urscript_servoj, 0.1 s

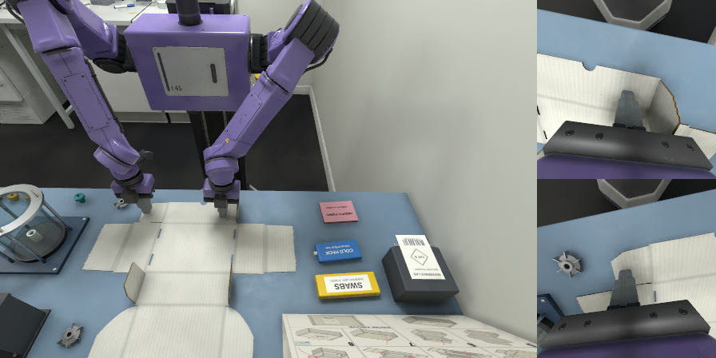R joints 138 -3 17 116 -16 -28 44, 421 -134 31, 0 0 -100, 1 100 0, 0. L joints 124 14 33 113 -52 -40 76, 424 89 15, 0 -9 -100, 1 100 -9, 0. Torso joints 701. Base. Camera 883 211 655, -68 2 -73, 1 100 2
servoj([2.4115, -0.0521, 0.3046, 2.0322, -0.2794, -0.4864, 0.7642]) # right
rq_move(255) # right
servoj([2.1657, 0.2507, 0.5793, 1.9679, -0.9103, -0.6900, 1.3249]) # left
rq_move(255) # left
set_torso([0.701])
set_base([0.000, 0.000, 0.0000])

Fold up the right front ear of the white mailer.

servoj([2.4042, 0.0086, 0.2394, 2.0553, -0.3229, -0.4604, 0.7065]) # right
servoj([2.1552, 0.2481, 0.5773, 1.9620, -0.9153, -0.6834, 1.3229]) # left
set_base([0.000, 0.000, -0.0001])
